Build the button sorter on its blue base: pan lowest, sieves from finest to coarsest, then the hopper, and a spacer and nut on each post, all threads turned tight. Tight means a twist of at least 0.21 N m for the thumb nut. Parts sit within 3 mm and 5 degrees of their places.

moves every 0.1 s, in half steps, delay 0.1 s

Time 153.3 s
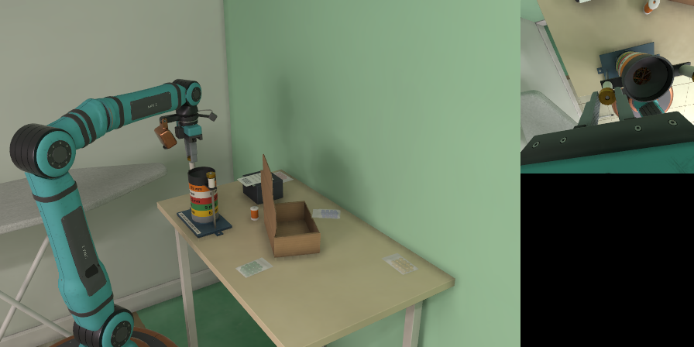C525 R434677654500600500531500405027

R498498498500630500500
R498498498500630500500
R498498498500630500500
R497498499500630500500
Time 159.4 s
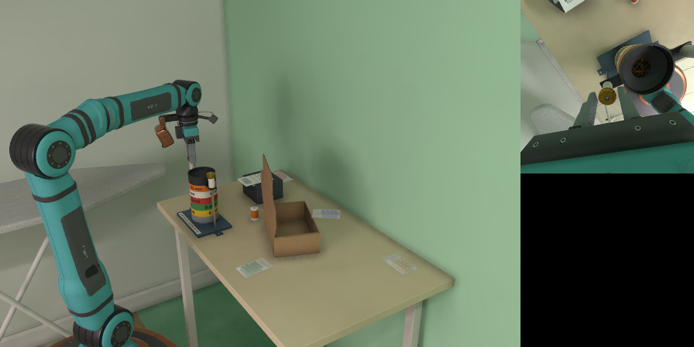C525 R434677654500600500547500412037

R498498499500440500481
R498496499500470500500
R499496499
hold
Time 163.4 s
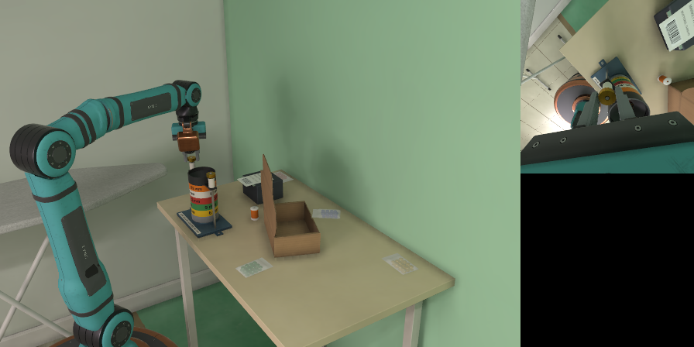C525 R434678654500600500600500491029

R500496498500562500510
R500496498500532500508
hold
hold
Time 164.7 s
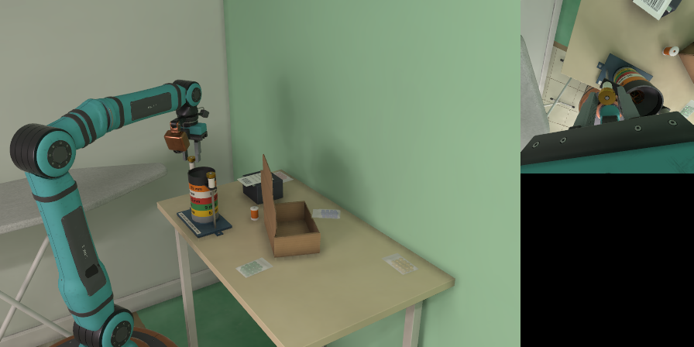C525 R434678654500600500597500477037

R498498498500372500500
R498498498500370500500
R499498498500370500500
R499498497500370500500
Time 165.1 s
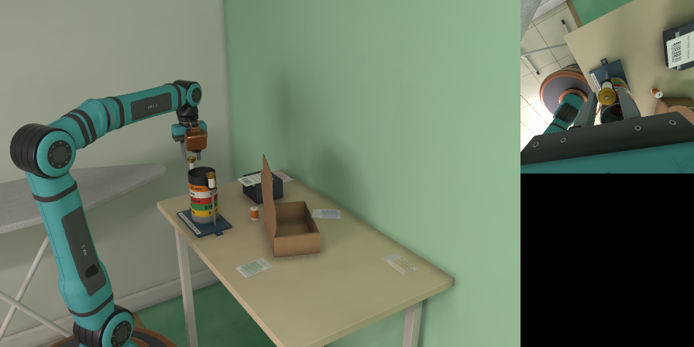C525 R434678654500600500585500553037

R498498499500370500500
R499498498500370500500
R499498498500370500500
R499496498502370499500
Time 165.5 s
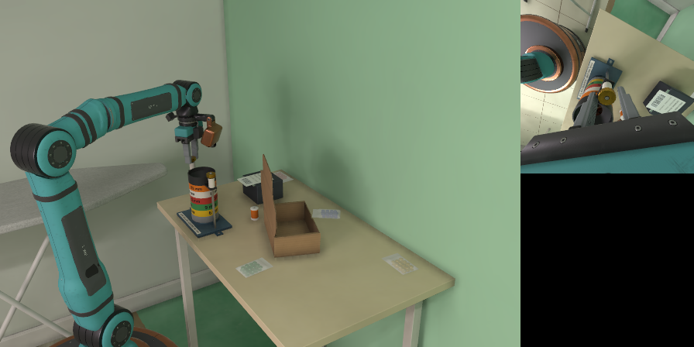C525 R434678654500600499520501598037

R498496498502370500500
R498498498502370500500
R499498497500370500500
R499498497500370500500
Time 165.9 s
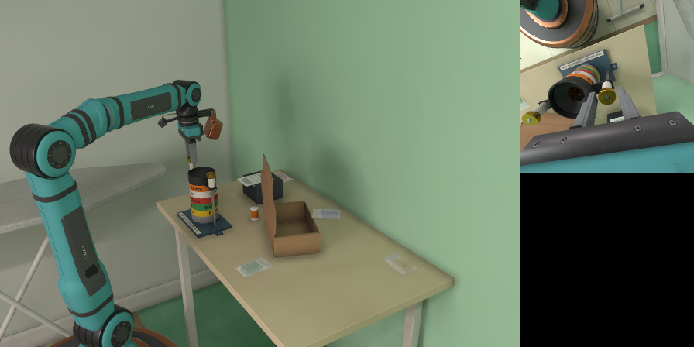C525 R434678654500600500443500582037

R498498499500370500500
R499498498500370500500
R499498498500370500500
R499498498501370502500
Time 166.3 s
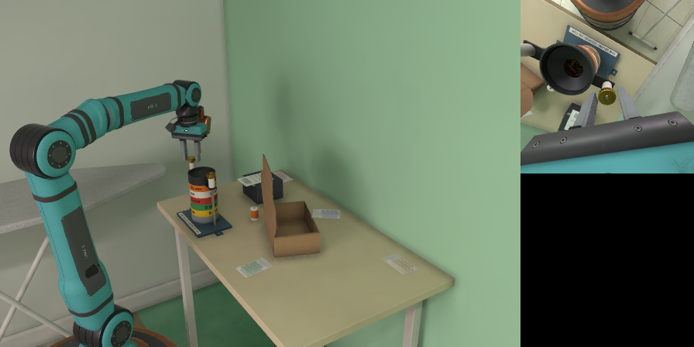C525 R434678654500600500401500516037

R500498498500370502500
R500498498500370500500
R499498497500370500500
R498498499500370500500
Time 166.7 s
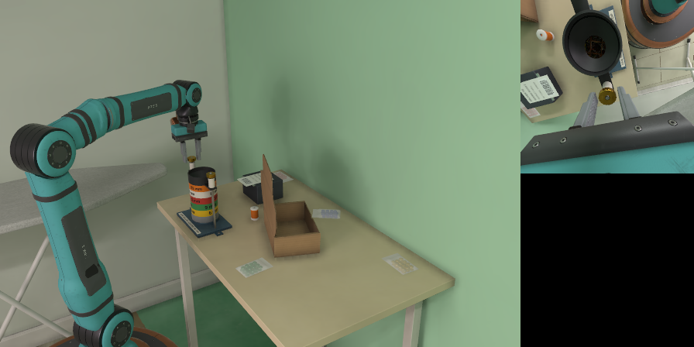C525 R434678654500600500420500440037

R499498499500372500500
R499498498500372500500
R499498498500370500500
R500498498500370500500
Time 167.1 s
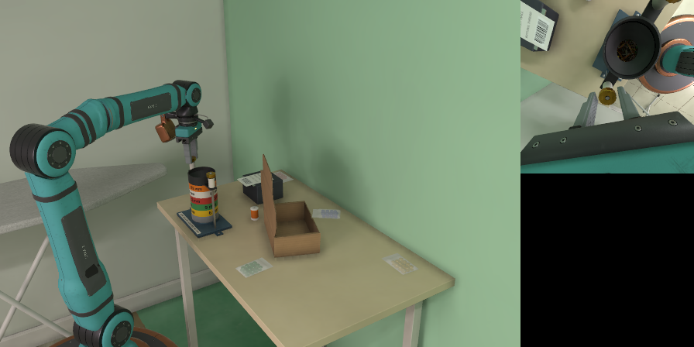C525 R434678654500600500488500401037

R500498498500370500500
R498498498500382500500
R498498499500406500500
R498498499500438500481
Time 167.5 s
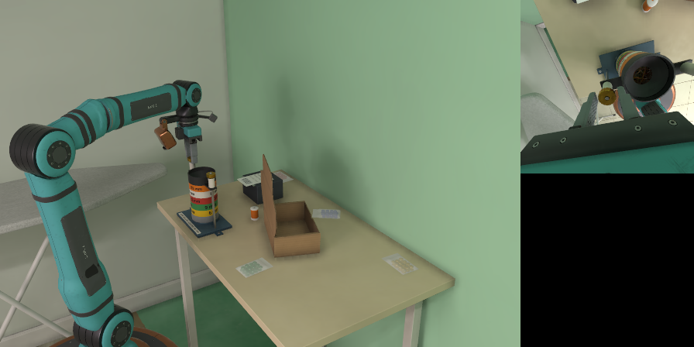C525 R434678654500600500561500420037

hold
hold
hold
hold
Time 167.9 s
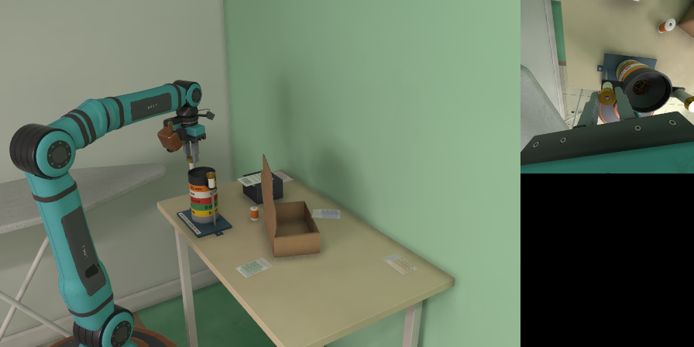C525 R434678654500600500575500434029

hold
R499498499500544500500
R499498499500590500500
R499498499500622500500
R500498497500628500500
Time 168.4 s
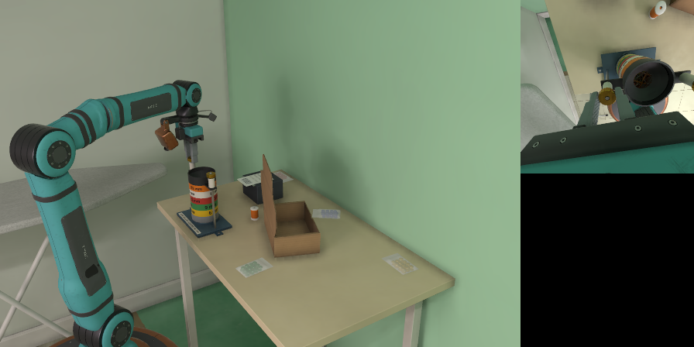C525 R434678654500600500541500409029

R499498497500630500500
R498498498500630500500
R498498498500630500500
R500498498500630500500
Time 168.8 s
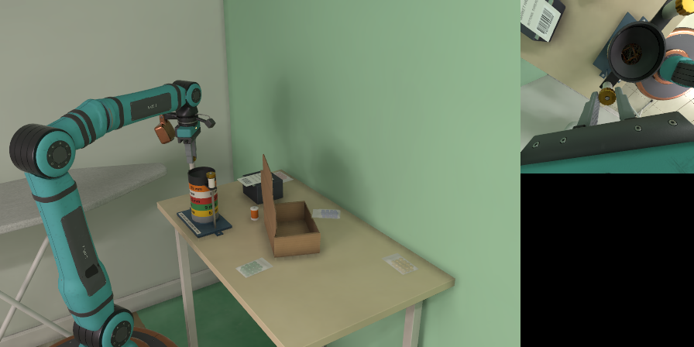C525 R434678654500600500462500407029

R499498498500630500500
R499498498500630500500
R499498499500630500500
R498498499500630500500
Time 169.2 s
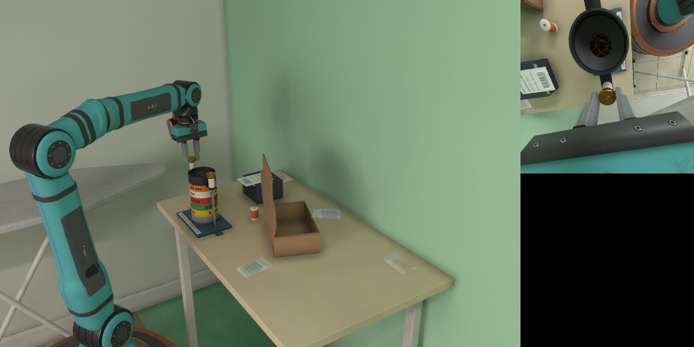C525 R434678654500600500407500463029

R498498499500630500500
R500498500500630500500
R500498500500630500500
R500498500502630500500
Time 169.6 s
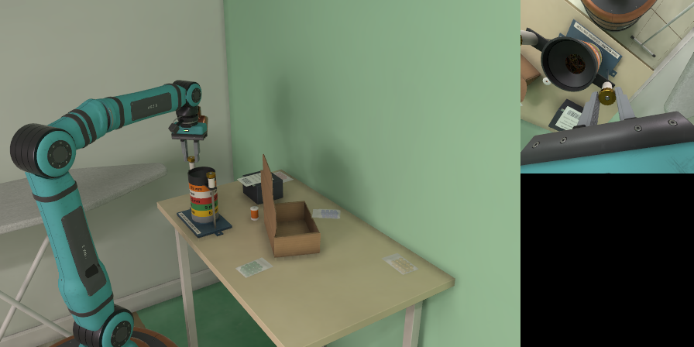C525 R434678654500600499409500541029

R500498500502630499500
R500498500502630499500
R500498500500630500500
R501498498500630500500
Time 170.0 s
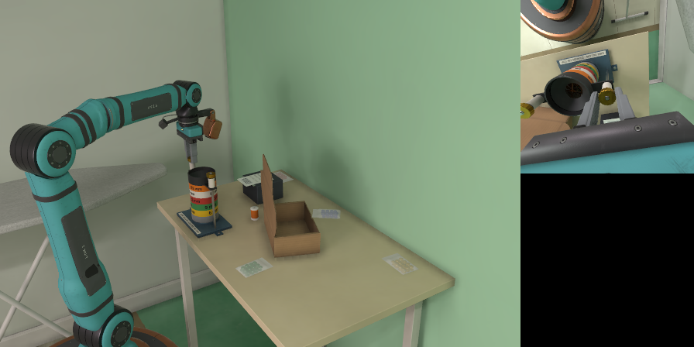C525 R434678654500600500467500594029

R501498498500630500500
R500498498500630498500
R500498498500630498500
R499498498499630498500
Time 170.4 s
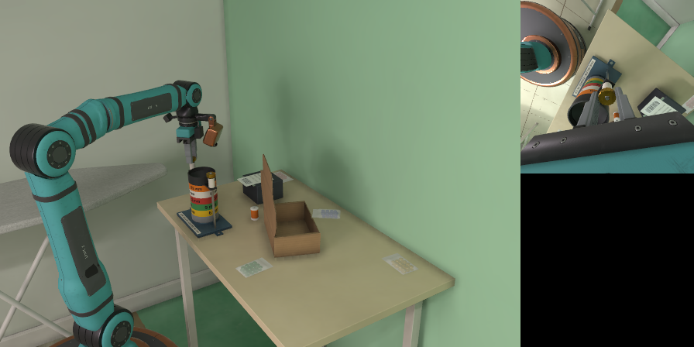C525 R434678654500600500545500589029

R499498498500630500500
R499498498500630500500
R500498497500630500500
R499498497500630500500
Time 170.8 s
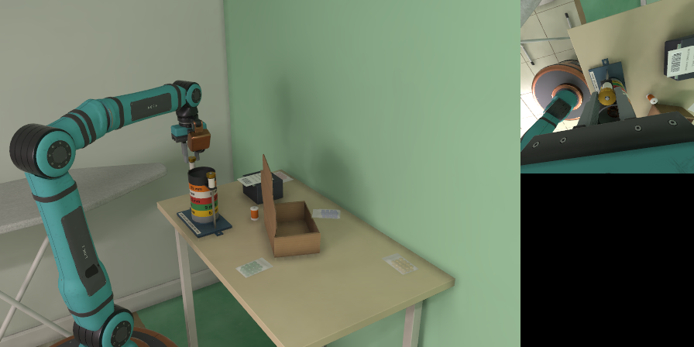C525 R434678654500600500596500529029

R501498498500618500500
R500498498500594500500
R500498498500562500510
R500498498500532500508
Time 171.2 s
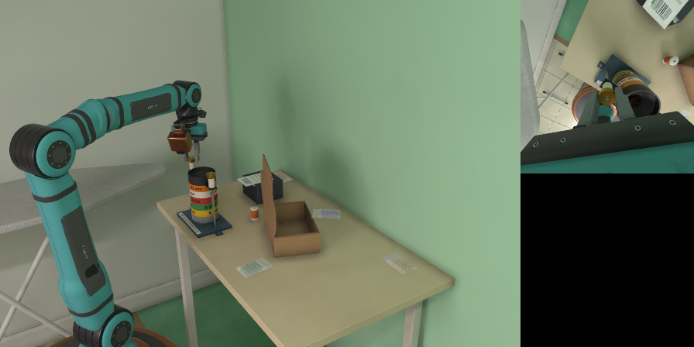C525 R434678654500600500595500468031

hold
hold
hold
hold
R499498498500454500500
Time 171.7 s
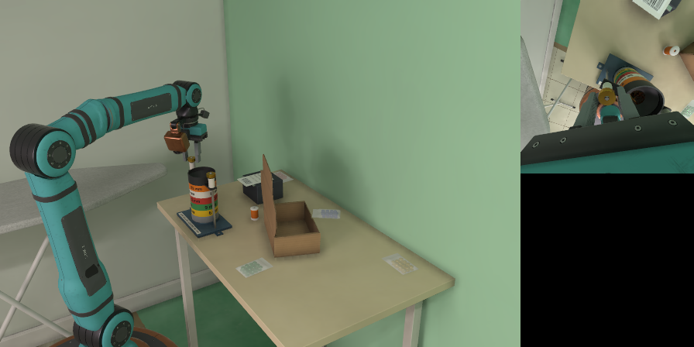C525 R434678654500600500593500463037

R499498498500410500500
R499498498500376500500
R498496498500370500500
R498496498500370500500
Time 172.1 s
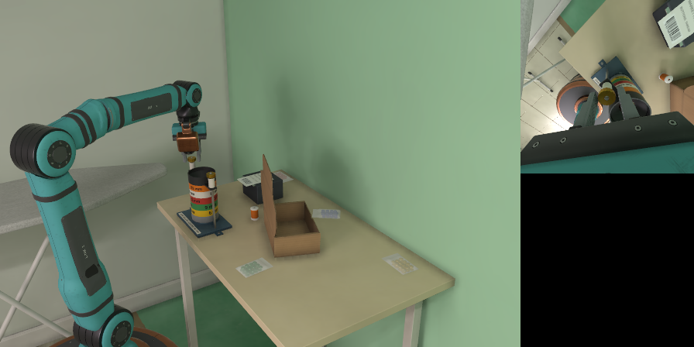C525 R434678654500600500597500525037

R499498498500370500500
R499498497500370500500
R498498499500370500500
R499498498502370499500
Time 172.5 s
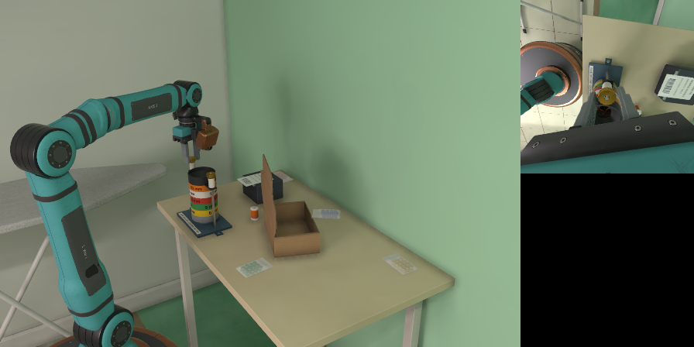C525 R434678654500600499548501587037

R499498498502370499500
R499498498502370499500
R498498498500370500500
R498498498500370500500
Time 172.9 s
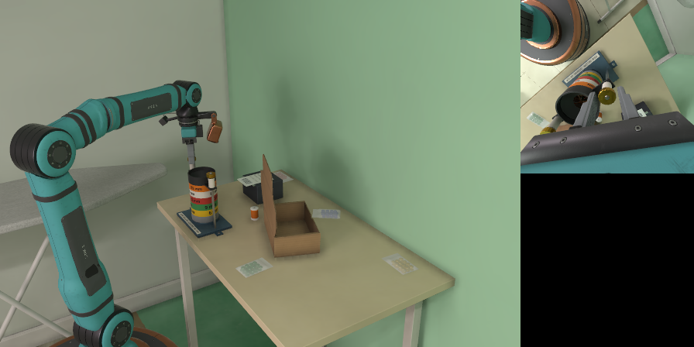C525 R434678654500600500470500595037

R499498497500370500500
R499498497502370501500
R498498499502370501500
R499498498500370500500
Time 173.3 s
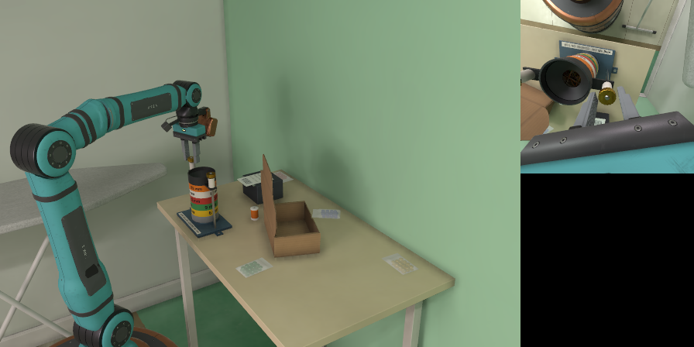C525 R434678654500600500410500544037

R499498498500370500500
R499498498500370500500
R500498498500372500500
R500498498500372500500
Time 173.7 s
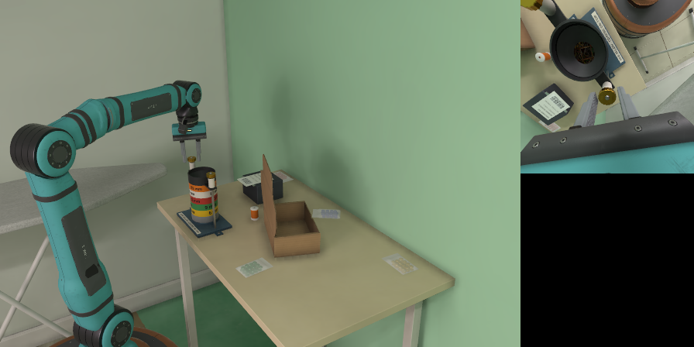C525 R434678654500600500406500466037

R499498497500370500500
R498498499500370500500
R499496499500370500500
R499496498500370500500
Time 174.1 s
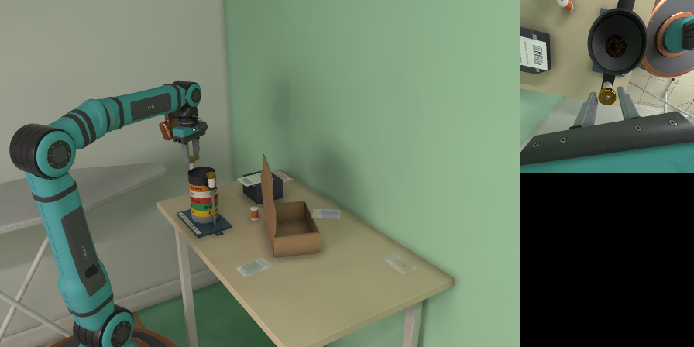C525 R434678654501600500459500409037

R499498498501370502500
R500498498500370502500
R500498498500370500500
R498498498498382500500
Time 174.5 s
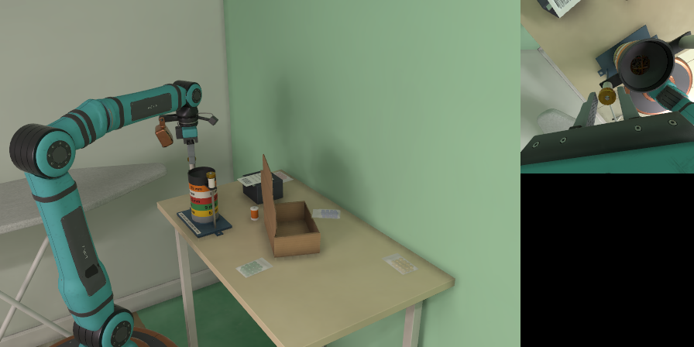C525 R434678654500600500538501407037

R499498497498408499500
R498498499500440500481
R498498499500470500500
hold
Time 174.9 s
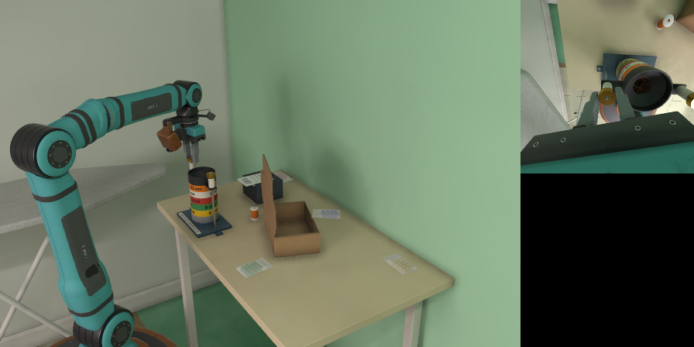C525 R434678654500600500574500433028

R499498499500498500500
hold
hold
R499498498500544500500
R499498498500590500500
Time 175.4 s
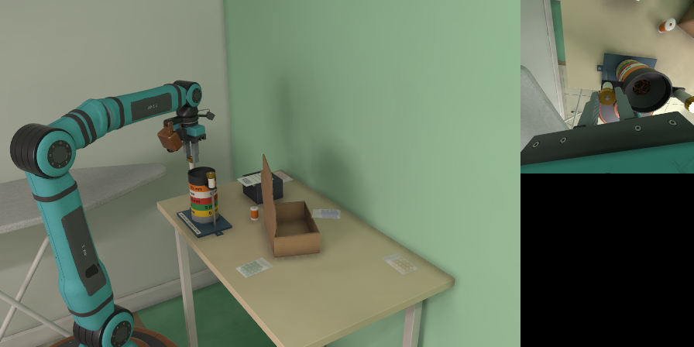C525 R434678654500600500571500430028

R499498499500624500500
R500498497500630500500
R499498497500630500500
R498498498500630500500
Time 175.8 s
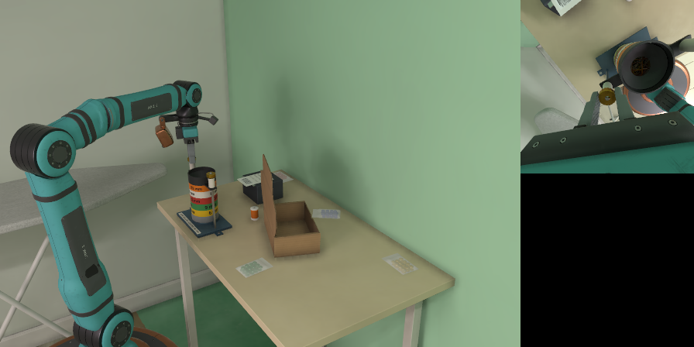C525 R434678654500600500501500400027

R498498498500630500500
R498498498500630500500
R499498498500630500500
R499498498500630500500
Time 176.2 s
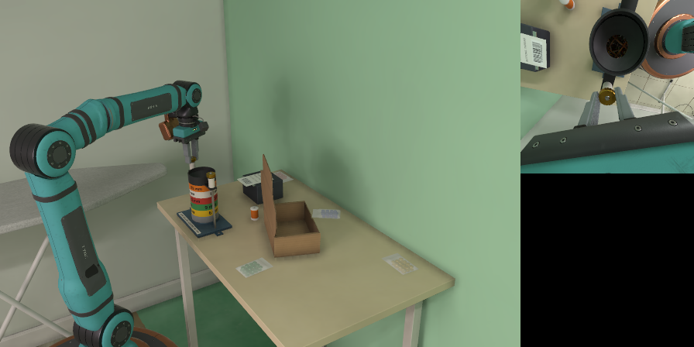C525 R434678654500600500429500430027

R499498499500630500500
R498498499500630500500
R498498499500630500500
R500498500500630500500
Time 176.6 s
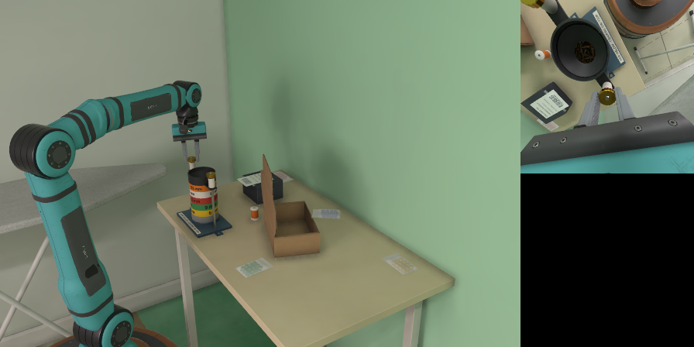C525 R434678654500600500400500503027

R500498500500630500500
R500498500500630500500
R500498500500630500500
R500498500500630500500
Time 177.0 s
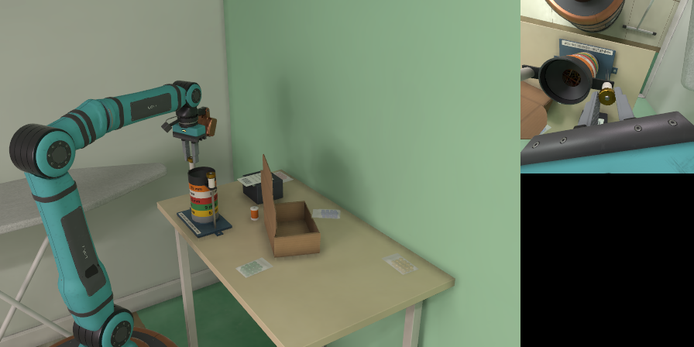C525 R434678654500600500433500574027

R500498500500630500500
R500498500500630500500
R501498498500630500500
R500498498500630500500
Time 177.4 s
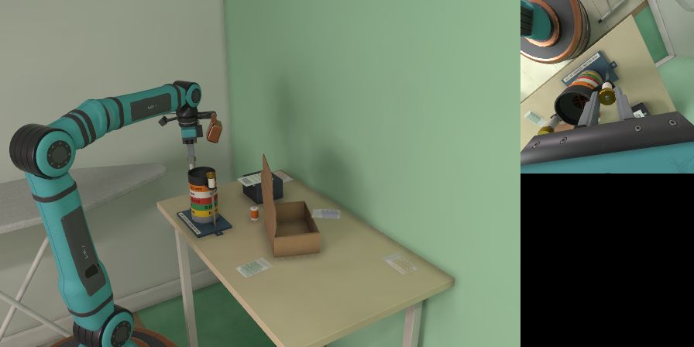C525 R434678654500600500507500600027

R500498498500630500500
R499498498500630500500
R499498498500630500500
R500498497500630500500
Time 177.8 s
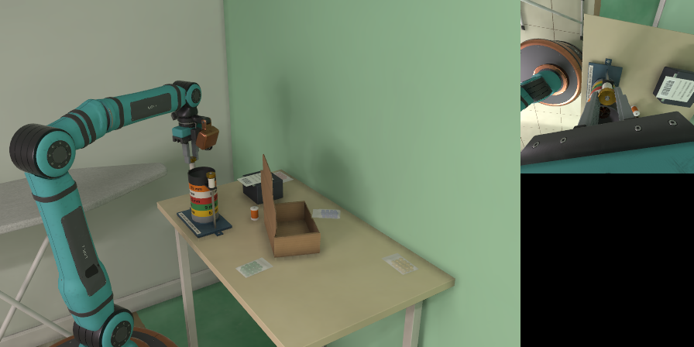C525 R434678654500600500577500564027

R500498497500630500500
R499498497500630500500
R501498498500618500500
R500498498500594500500
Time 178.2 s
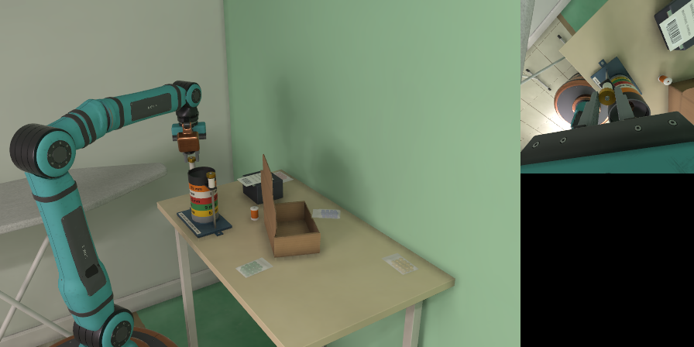C525 R434678654500600500600500499027

R500498498500562500510
hold
R499498498500510500500
hold
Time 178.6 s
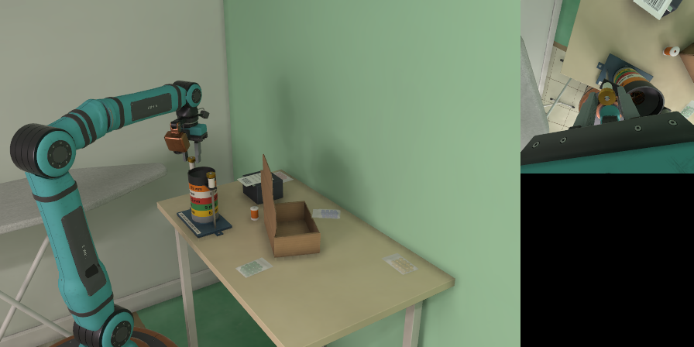C525 R434678654500600500593500463037

hold
hold
R499498498500456500500
R499498498500410500500
R499498498500376500500
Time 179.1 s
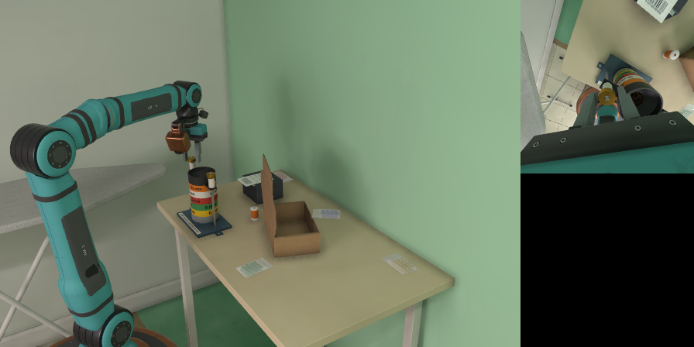C525 R434678654500600500599500486037

R498498498500370500500
R498498498500370500500
R499498498500370500500
R499498497500370500500
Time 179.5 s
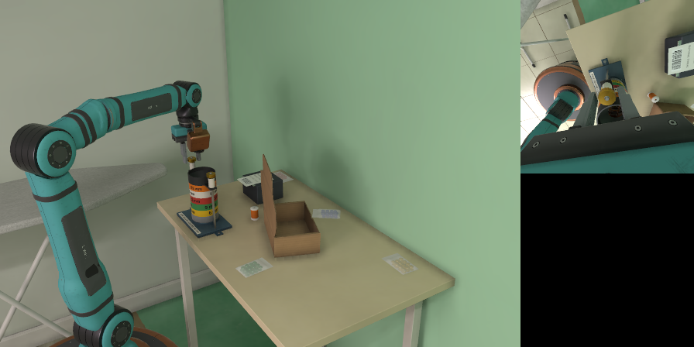C525 R434678654500600500585500553037

R498498499500370500500
R499498498500370500500
R499496498500370500500
R499496498502370499500
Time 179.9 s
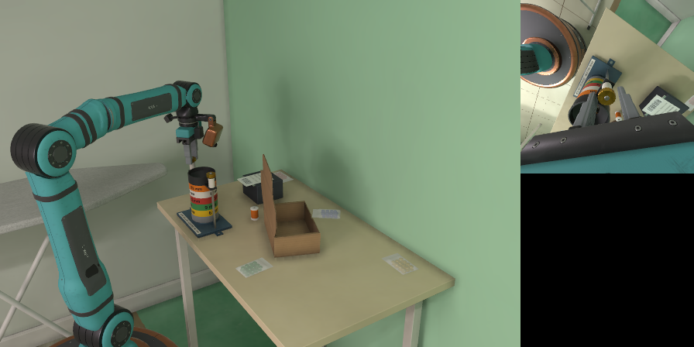C525 R434678654500600499510501599037

R498498498502370500500
R498498498502370500500
R499498497500370500500
R499498497500370500500
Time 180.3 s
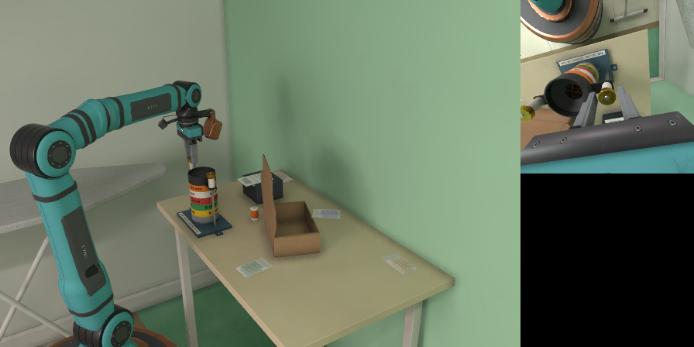C525 R434678654500600500435500576037

R500498497500370500500
R499498498500370500500
R499498498500370500500
R499498498501370502500
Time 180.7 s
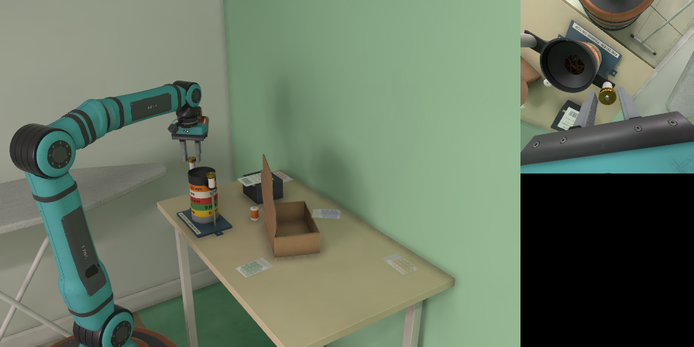C525 R434678654500600500400500506037

R500498498500370502500
R498498498500370500500
R498498499500370500500
R498498499500374500500
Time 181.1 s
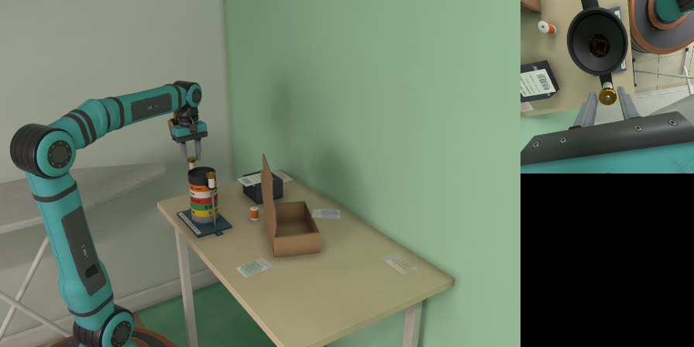C525 R434678654500600500427500432037

R499498499500394500500
R499498498500422500481
R499498498500458500500
R499498498500482500500
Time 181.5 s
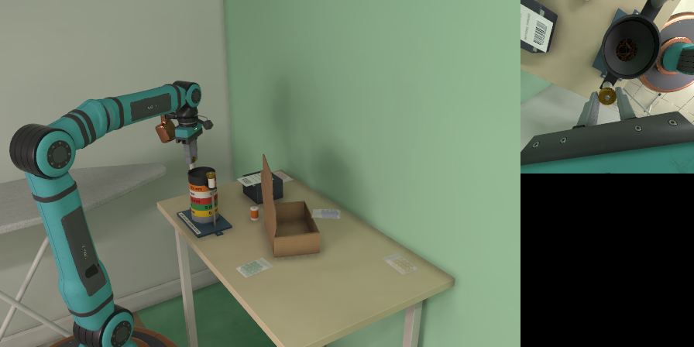C525 R434678654500600500472500404027

hold
hold
hold
R499498498500548500500
R499498498500594500500
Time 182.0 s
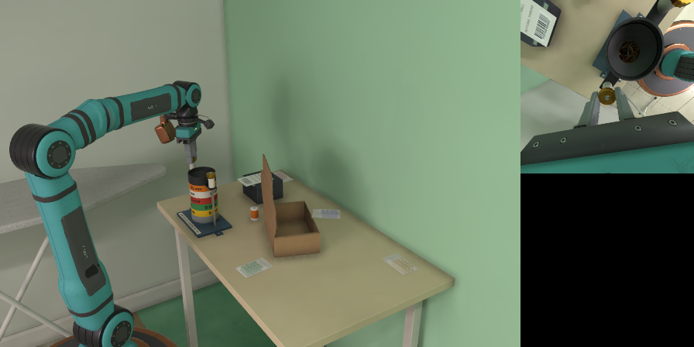C525 R434678654500600500474500404027

R499498498500628500500
R499498498500632500500
R500498497500634500500
R500498497500634500500
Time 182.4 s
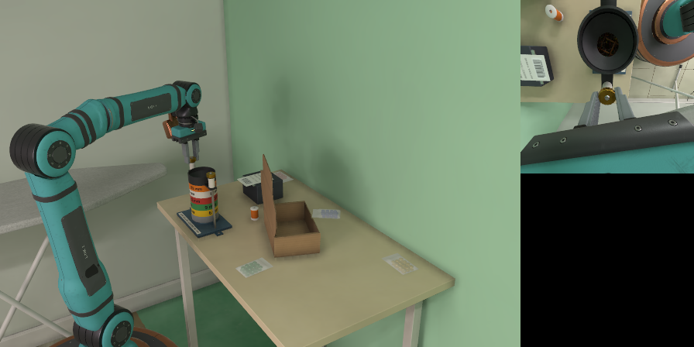C525 R434678654500600500415500448027

R499498497500636500500
R500498498500636500500
R500498498500634500500
R500498498500634500500
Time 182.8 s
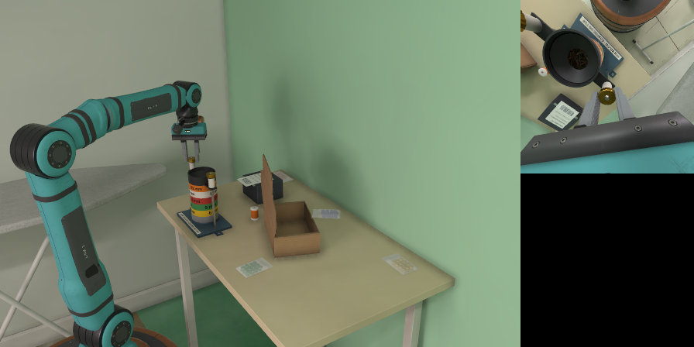C525 R434678654500600500402500518027

R499498498500634500500
R499498498500636500500
R499498499500636500500
R499498497500634500500
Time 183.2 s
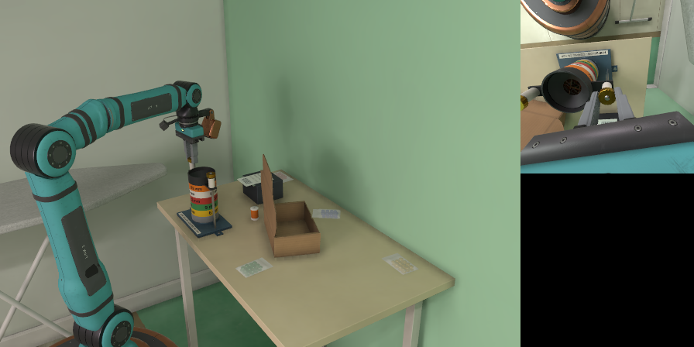C525 R434678654500600500457500590027

R499498497500634500500
R498496498500634500500
R500496498500636500500
R499498498500636500500
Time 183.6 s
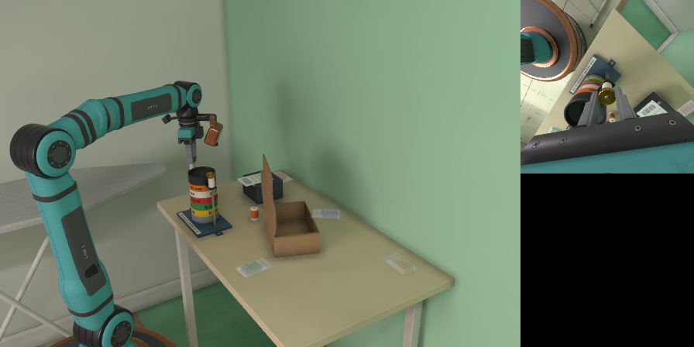C525 R434678654500600500537500593029

R499498498500626500500
R499498498500586500500
hold
hold
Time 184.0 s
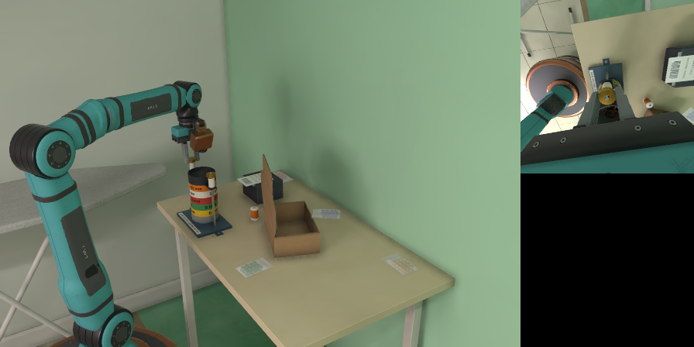C525 R434678654500600500587500550028

R498498499500502500500
hold
hold
R498498499500542500500
R498498499500584500500
